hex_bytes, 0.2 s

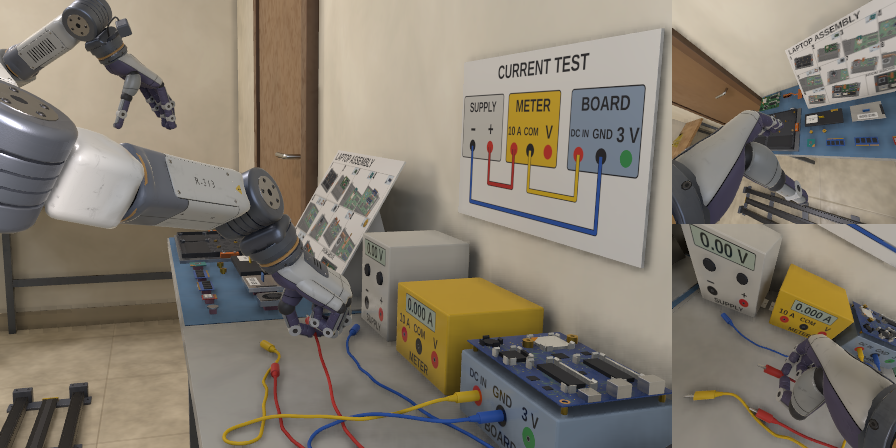R -25 292 846, -10 97 24, 99 7 13, 0, tips 16 38 106, 19 53 108, 6 44 63, -10 42 56, -22 41 51. L -382 11 1335, 0 100 0, -70 0 -71, 96, tips 15 12 123, 21 -106 124, 4 -106 125, -13 -107 122, -28 -104 102. Base. Camera 1138, 0 16 99, 100 -1 0

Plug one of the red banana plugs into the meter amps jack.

83081D7D27F68689C9FF7800800800800800800800800800800800800800800800800800800800800800000800800800800800800800800800800800800800800800800800800
